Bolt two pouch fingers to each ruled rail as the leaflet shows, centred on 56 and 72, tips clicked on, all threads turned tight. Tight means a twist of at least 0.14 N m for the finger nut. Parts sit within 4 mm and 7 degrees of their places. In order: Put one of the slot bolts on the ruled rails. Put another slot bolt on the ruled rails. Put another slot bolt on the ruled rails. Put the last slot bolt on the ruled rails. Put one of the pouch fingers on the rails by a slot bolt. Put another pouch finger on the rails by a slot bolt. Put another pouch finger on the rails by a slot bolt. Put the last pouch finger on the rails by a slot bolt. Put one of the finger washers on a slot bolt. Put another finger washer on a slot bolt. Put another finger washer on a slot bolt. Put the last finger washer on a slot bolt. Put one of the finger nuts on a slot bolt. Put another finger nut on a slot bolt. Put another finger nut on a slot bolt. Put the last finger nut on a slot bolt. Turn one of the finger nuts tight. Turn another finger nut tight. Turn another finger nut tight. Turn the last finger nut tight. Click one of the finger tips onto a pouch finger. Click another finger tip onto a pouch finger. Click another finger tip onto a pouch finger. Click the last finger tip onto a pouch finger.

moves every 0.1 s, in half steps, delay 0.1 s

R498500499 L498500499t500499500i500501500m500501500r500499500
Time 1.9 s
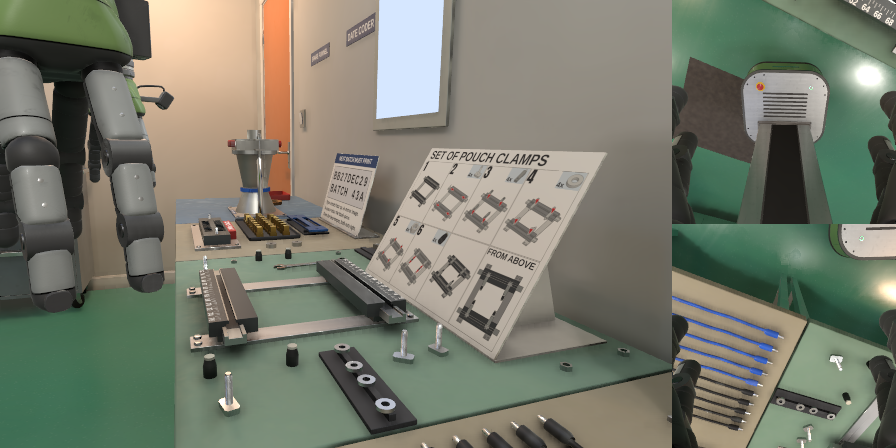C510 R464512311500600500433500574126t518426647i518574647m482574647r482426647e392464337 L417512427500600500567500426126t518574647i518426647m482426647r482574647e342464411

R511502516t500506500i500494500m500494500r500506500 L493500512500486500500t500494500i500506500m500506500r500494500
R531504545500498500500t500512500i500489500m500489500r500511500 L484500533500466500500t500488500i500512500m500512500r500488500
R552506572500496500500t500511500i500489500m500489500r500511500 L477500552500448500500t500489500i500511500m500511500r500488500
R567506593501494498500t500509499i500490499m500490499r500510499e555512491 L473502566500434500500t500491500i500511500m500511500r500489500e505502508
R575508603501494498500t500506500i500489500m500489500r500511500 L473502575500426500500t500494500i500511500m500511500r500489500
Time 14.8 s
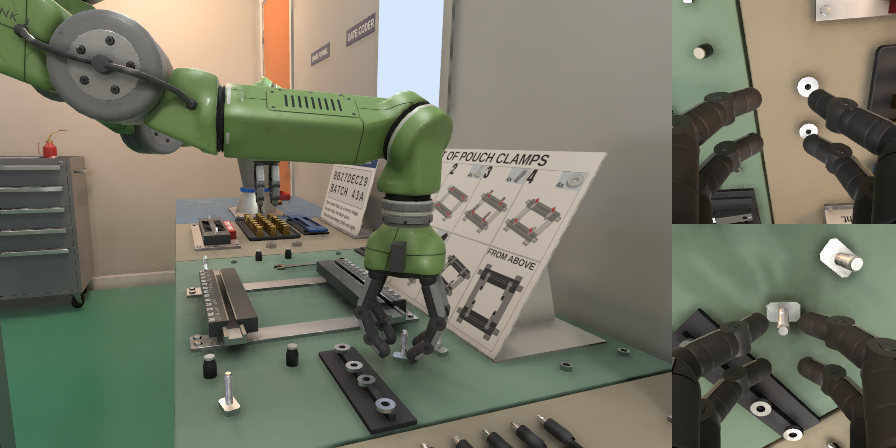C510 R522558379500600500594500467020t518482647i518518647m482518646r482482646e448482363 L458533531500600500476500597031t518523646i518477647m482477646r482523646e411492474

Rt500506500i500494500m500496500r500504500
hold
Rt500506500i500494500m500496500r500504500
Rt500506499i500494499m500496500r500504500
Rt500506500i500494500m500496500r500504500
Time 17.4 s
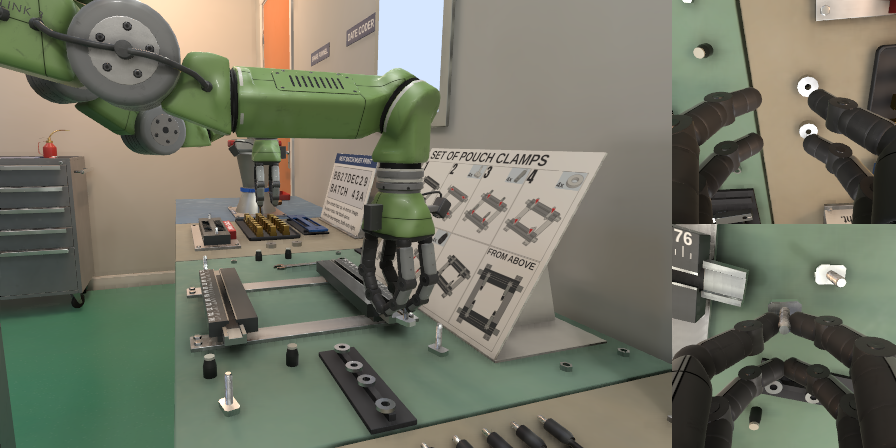C510 R522550393500600499554500416003t518491647i518510646m482506646r482494646e450477367 L458533531500600500476500597031t518523646i518477647m482477646r482523646e411492474

R498496518500526500500e506494508
R500498506501512498500e503498503
R500498500
hold
hold
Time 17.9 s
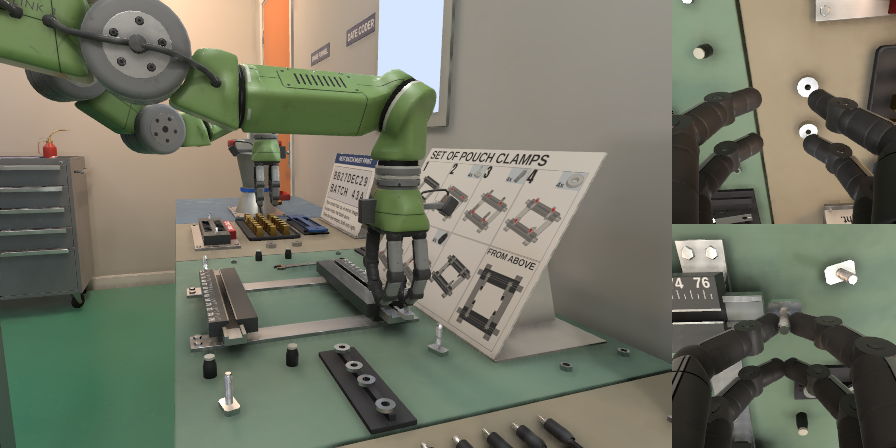C510 R522549398500600500533500406003t518491647i518510646m482506645r482494645e451476369 L458533531500600500476500597031t518523646i518477647m482477646r482523646e411492474

hold
R496502499
R494506500
R491506508
R490502518
R488500521
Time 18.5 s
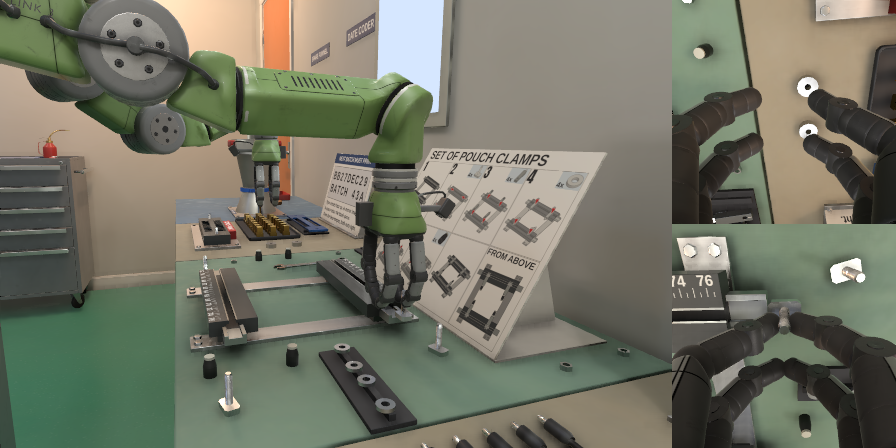C510 R521550399500600500533500406003t518491647i518510646m482506645r482494645e450476369 L458533531500600500476500597031t518523646i518477647m482477646r482523646e411492474

R490500522
R491500520
R492500518
R494500511502500501500
hold
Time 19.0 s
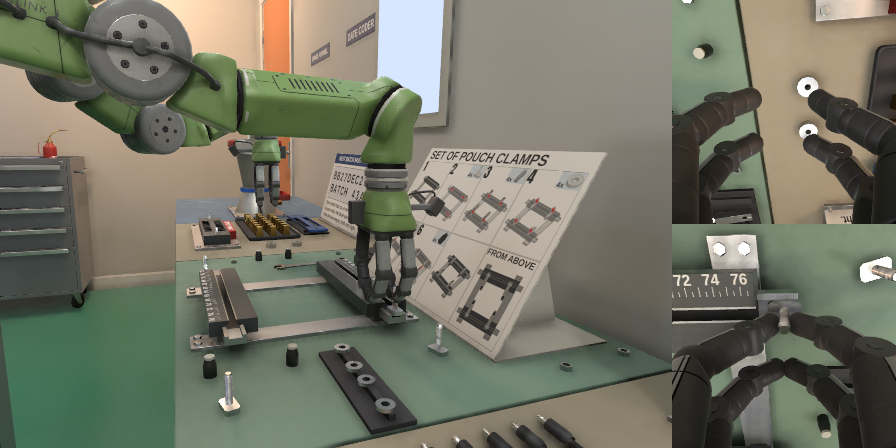C510 R519550405500600500534500406003t518491647i518510646m482506645r482494645e450476371 L458533531500600500476500597031t518523646i518477647m482477646r482523646e411492474

hold
Rt500504498i500494497m500495498r500505498
Rt500501499i500498499m500498499r500502499
Rt500499500i500501500m500501500r500499500
Rt500499500i500501500m500501500r500499500
Rt500498500i500502500m500502500r500498500
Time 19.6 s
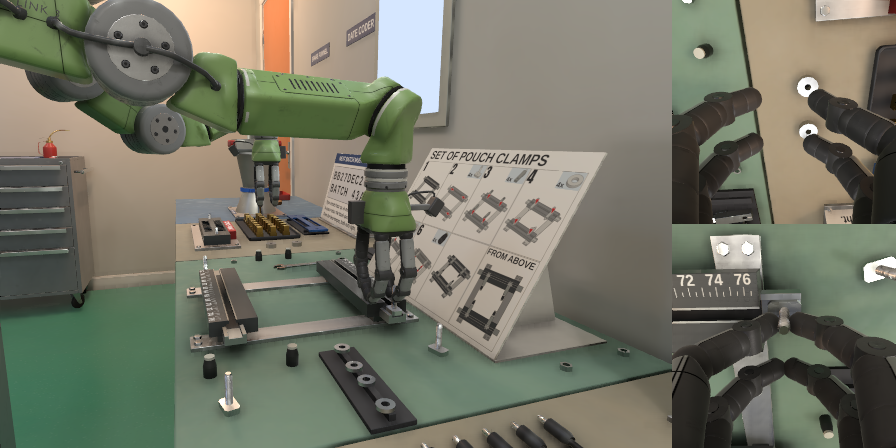C510 R519551405500600501533501406004t518490646i518511646m482506646r482493646e450476371 L458533531500600500476500597031t518523646i518477647m482477646r482523646e411492474

Rt500498500i500502500m500503500r500497500
Rt500495500i500505500m500507500r500494500
Rt500494500i500506500m500509501r500492501
Rt500495500i500504500r500493501
Rr500495501
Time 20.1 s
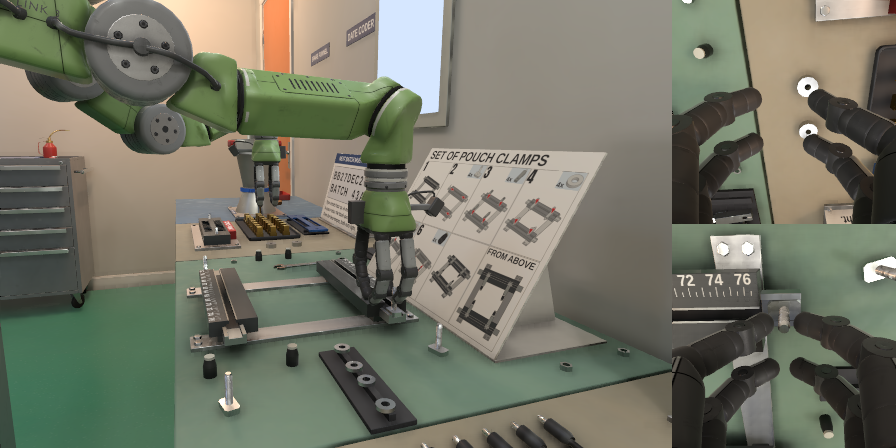C510 R519550405500600501533501406015t518485647i518516646m482513646r482487646e450476371 L458533531500600500476500597031t518523646i518477647m482477646r482523646e411492474

R498500499m500502500
R497504508
R494508517m500501500
R491506526
R487502532
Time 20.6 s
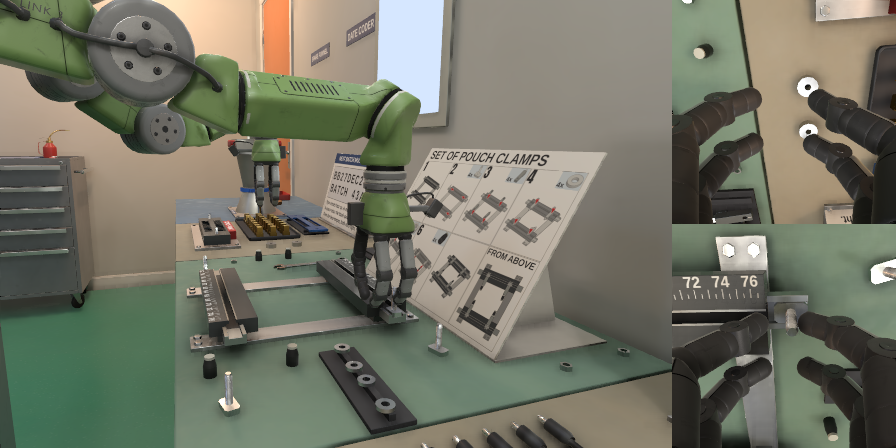C510 R518551407500600501533501406019t518482647i518518646m482517646r482483647e451476371 L458533531500600500476500597031t518523646i518477647m482477646r482523646e411492474

R483498543
R480498552
R479500554
R482500547
R488498528
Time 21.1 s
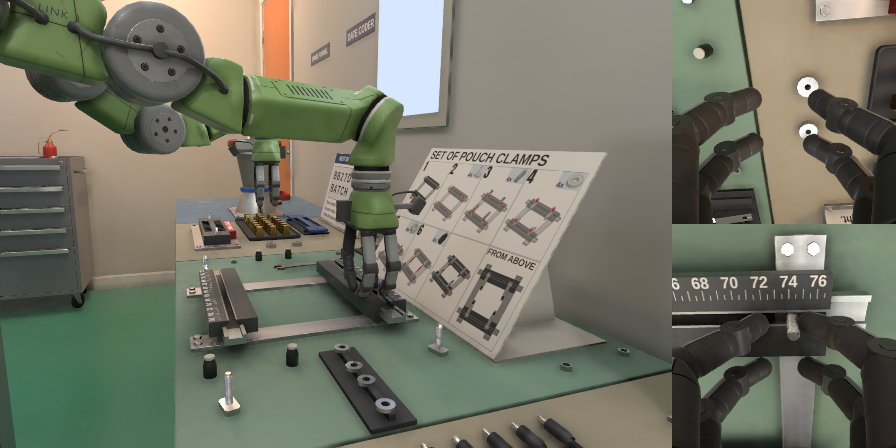C510 R514552419500600500533500406020t518482647i518518647m482518646r482483647e451476376 L458533531500600500476500597031t518523646i518477647m482477646r482523646e411492474

R495498509
hold
hold
hold
R501472492
